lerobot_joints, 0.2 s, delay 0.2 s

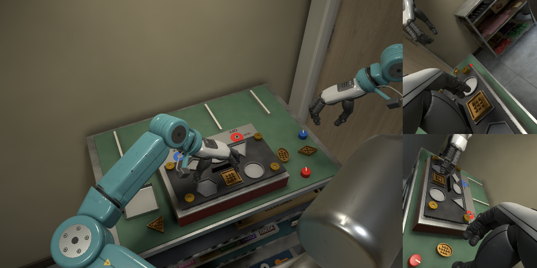R joints 132 67 -94 113 113 -69 -6, 479 -233 1045, 1 0 -100, 58 81 1, 36, tips 15 21 124, 23 73 125, 6 73 125. L joints 110 45 -81 104 116 -69 -31, 481 105 980, 0 0 -100, 1 100 0, 96, tips 15 12 123, 24 -106 124, 6 -106 125. Torso joints 189. Base. Camera 14 309 1683, 64 -23 -73, -37 -93 -3
{"right_j1.pos": 132.3, "right_j2.pos": 66.9, "right_j3.pos": -93.6, "right_j4.pos": 112.9, "right_j5.pos": 113.2, "right_j6.pos": -69.0, "right_j7.pos": -6.3, "right_grip.pos": 38, "right_thumb_x.pos": 15.0, "right_thumb_y.pos": 21.5, "right_thumb_z.pos": 124.0, "right_index_x.pos": 23.4, "right_index_y.pos": 72.7, "right_index_z.pos": 125.0, "right_middle_x.pos": 6.4, "right_middle_y.pos": 72.6, "right_middle_z.pos": 124.9, "left_j1.pos": 109.9, "left_j2.pos": 44.7, "left_j3.pos": -81.1, "left_j4.pos": 104.1, "left_j5.pos": 116.1, "left_j6.pos": -69.4, "left_j7.pos": -31.3, "left_grip.pos": 100, "left_thumb_x.pos": 15.4, "left_thumb_y.pos": 12.1, "left_thumb_z.pos": 123.0, "left_index_x.pos": 23.6, "left_index_y.pos": -105.8, "left_index_z.pos": 124.2, "left_middle_x.pos": 6.1, "left_middle_y.pos": -106.1, "left_middle_z.pos": 125.3, "t1.pos": 188.9, "forward.pos": 0.0, "left.pos": 0.0, "turn_left.pos": 0.0}

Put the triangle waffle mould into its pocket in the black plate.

{"right_j1.pos": 132.3, "right_j2.pos": 66.9, "right_j3.pos": -93.6, "right_j4.pos": 112.9, "right_j5.pos": 113.2, "right_j6.pos": -69.0, "right_j7.pos": -6.3, "right_grip.pos": 38, "right_thumb_x.pos": 15.1, "right_thumb_y.pos": 21.2, "right_thumb_z.pos": 124.0, "right_index_x.pos": 23.4, "right_index_y.pos": 72.8, "right_index_z.pos": 125.0, "right_middle_x.pos": 6.4, "right_middle_y.pos": 72.7, "right_middle_z.pos": 124.9, "left_j1.pos": 111.5, "left_j2.pos": 45.9, "left_j3.pos": -81.4, "left_j4.pos": 106.3, "left_j5.pos": 113.8, "left_j6.pos": -67.7, "left_j7.pos": -24.4, "left_grip.pos": 85, "left_thumb_x.pos": 15.4, "left_thumb_y.pos": 0.2, "left_thumb_z.pos": 124.2, "left_index_x.pos": 24.0, "left_index_y.pos": -91.5, "left_index_z.pos": 125.4, "left_middle_x.pos": 6.1, "left_middle_y.pos": -96.0, "left_middle_z.pos": 125.3, "t1.pos": 188.9, "forward.pos": 0.0, "left.pos": 0.0, "turn_left.pos": 0.0}
